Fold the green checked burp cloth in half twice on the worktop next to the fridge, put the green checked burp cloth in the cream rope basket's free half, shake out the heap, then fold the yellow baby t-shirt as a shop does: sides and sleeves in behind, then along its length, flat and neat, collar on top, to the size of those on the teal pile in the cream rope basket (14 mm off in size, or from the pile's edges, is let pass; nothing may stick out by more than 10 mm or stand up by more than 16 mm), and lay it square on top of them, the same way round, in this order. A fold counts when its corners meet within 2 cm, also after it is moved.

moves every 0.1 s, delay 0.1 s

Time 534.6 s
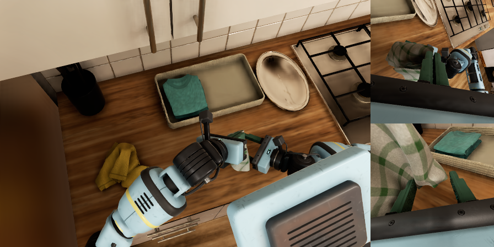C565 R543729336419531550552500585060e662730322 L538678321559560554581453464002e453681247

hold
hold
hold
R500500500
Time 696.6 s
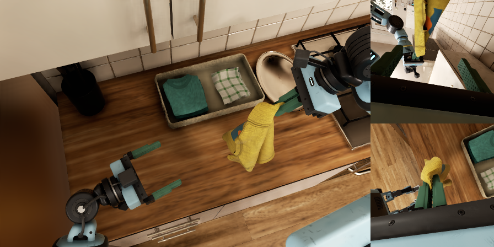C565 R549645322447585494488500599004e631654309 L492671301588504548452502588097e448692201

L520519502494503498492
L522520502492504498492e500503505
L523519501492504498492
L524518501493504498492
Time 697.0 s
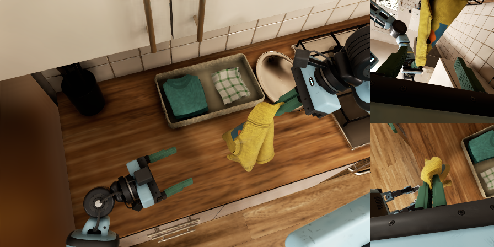C565 R549645322447585494488500599004e631654309 L501679302590507542457513590081e448694203

L523518502493504498492
L523519503492503498493
L523519503492503499492
L523517502494503499493
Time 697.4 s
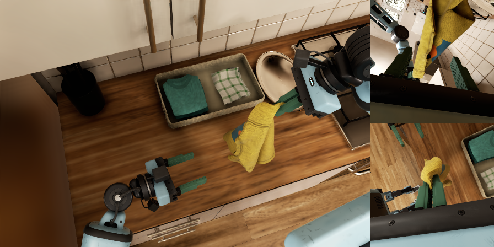C565 R549645322447585494488500599004e631654309 L511688303593508536463524590065e449697207

L524516503496502499492
L524516503497502499492
L524516504497502499491
L525516504496502499500
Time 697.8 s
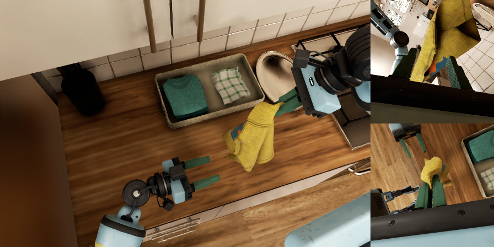C565 R549645322447585494488500599004e631654309 L522695304594509532466530589048e450701212

L524515504496501499495
L522514504497501500500
L519511503498501500497
L515508502498501499500e503502508
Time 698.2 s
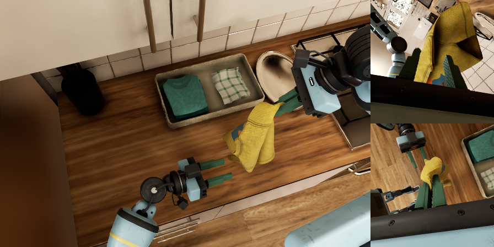C565 R549645322447585494488500599004e631654309 L532701306595510530469535588040e452705217

L510506501
L505503501
hold
hold
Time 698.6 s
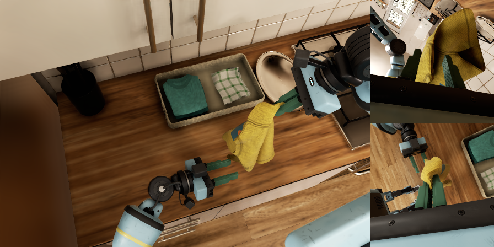C565 R549645322447585494488500599004e631654309 L536703307595509529470537588040e453706219

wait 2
L502499501
L506500502500500500497
L510500503
L512500504
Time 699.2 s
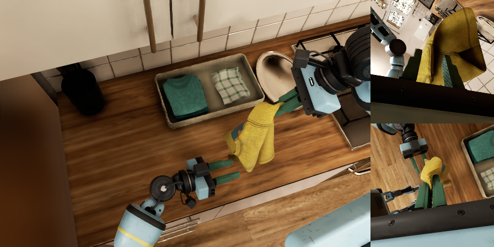C565 R549645322447585494488500599004e631654309 L538703307595509529470537588037e454706220

L513501504499501500500
L512501504
L511500504
L509500503500500500497
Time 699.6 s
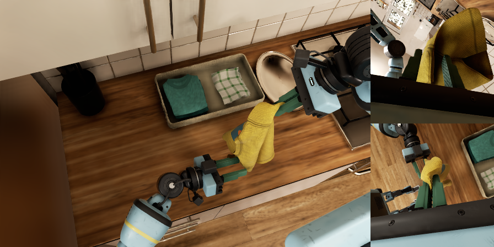C565 R549645322447585494488500599004e631654309 L543703309596509528470538588037e455707224

L507500502
L505500502
hold
hold
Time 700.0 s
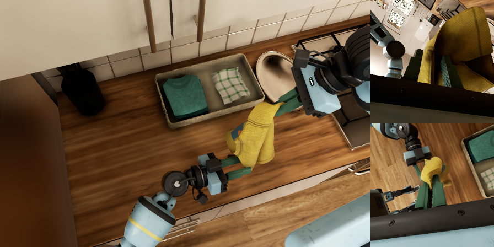C565 R549645322447585494488500599004e631654309 L546703310596509528471538588034e456707227

L500501500500500500492
hold
hold
L500500500500500500492
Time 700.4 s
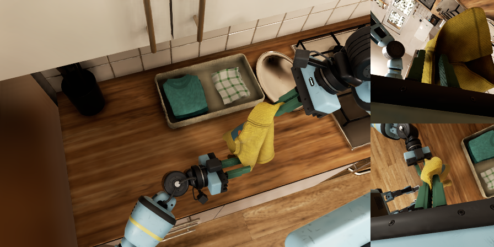C565 R549645322447585494488500599004e631654309 L546704310596509528471538588026e456707227

hold
L500500500500500500492
hold
L501500500500500500496
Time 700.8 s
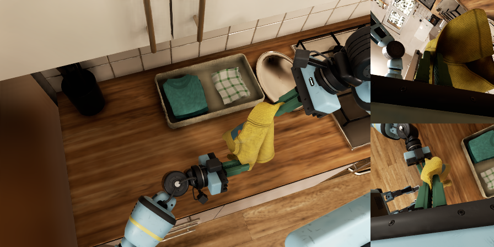C565 R549645322447585494488500599004e631654309 L546704310596509528471538588009e456707227

hold
L500500500500500500497
hold
L500500500
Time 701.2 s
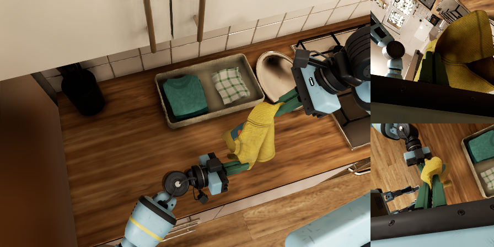C565 R549645322447585494488500599004e631654309 L546704310596509528471538588002e457707227

hold
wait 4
R504500501 L496498499500500504500
R509501503500499500500e512499502 L491497498499501508500
R514502504e519497503 L486495498498503511500
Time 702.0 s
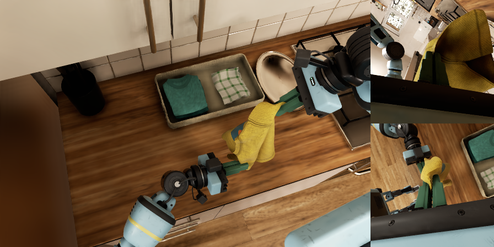C565 R551645322447585494488500599004e631654310 L545703310595513528469537588002e456706227

R517503505500499500500 L484493498498503514500
R518505506 L483493498498503515500
R517505505500499500500 L482492498498503515500
R516505505500498500500e515504504 L483491499498503515500
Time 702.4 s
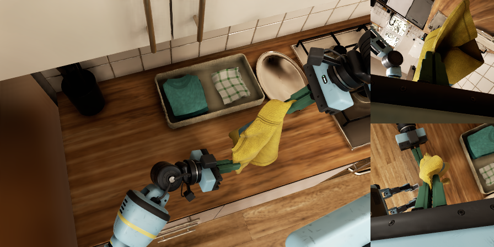C565 R558647324447585493487500599004e639655311 L538700309591533523466533588002e454697227

R516506504e518500503 L485490499498503515500
R515507504e517502503 L487490499498503515500
R515506504500499500500e513504503 L488490499498503515500
R514507504e512506503 L488489500498503515500
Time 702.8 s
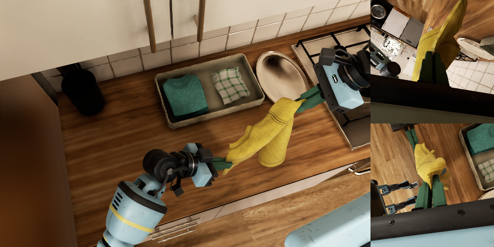C565 R565650326447585493486500599004e646656313 L531696308582554518463527589002e454688230

R513508504500499500500 L488488500498503515500
R512510504 L489488501498503515500
R513509504500499500500 L490486501498503515500e508476513
R513510504 L490485501498504515500e509475512
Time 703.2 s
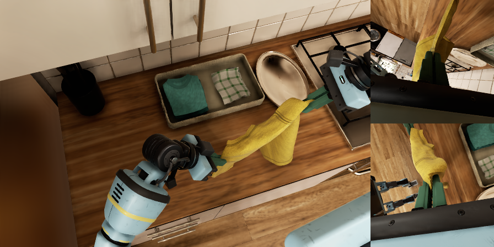C565 R570653328447585492484500599004e652660314 L526691308569571513461522590002e456679235

R512512503500498500500 L490484501498504515500
R511512503 L491484502498503515500
R511514503499499499500 L491485502498503515500
R510513503 L492484502498503515500
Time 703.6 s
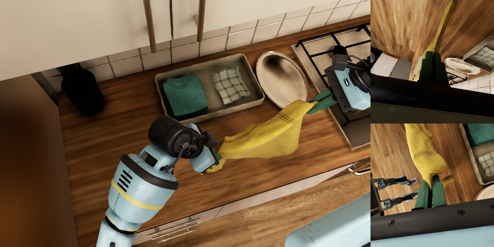C565 R575659330448585491483500598004e657664315 L522684309551586507462516591002e461669241

R509514503500499500500 L492483502498503515500
R508514502 L494483502498503515500
R507514502500499500500 L495484502498503515500
R506513501500498501500 L497485502498504515500e519474509
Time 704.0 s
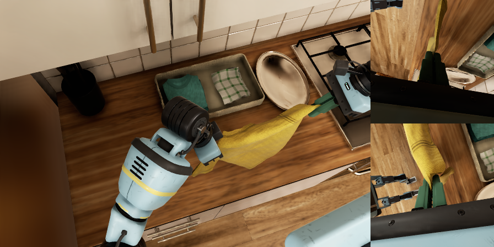C565 R579665331448585490482500598004e662669316 L519676310531595502463510592002e468659247

R505513501 L498485502498504515500e520469505
R505513501499499501500 L500484503498503515500e524470505
R505515502499499501500 L501485503498503515500e525471505
R504512502500498501500 L503484504498503515500e527471504
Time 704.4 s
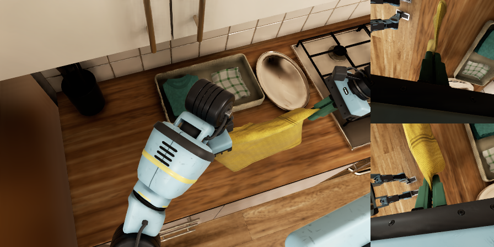C565 R582671331447584489480500598004e665674316 L518670311509600497466505594002e477647250

R503514501 L504485503498503515500e529473505
R503512500500499501500 L505485504499503513500e528476504
R502514500 L504490503499503511500e525481504
R501507500500499501500 L504490503499502509500e521484500
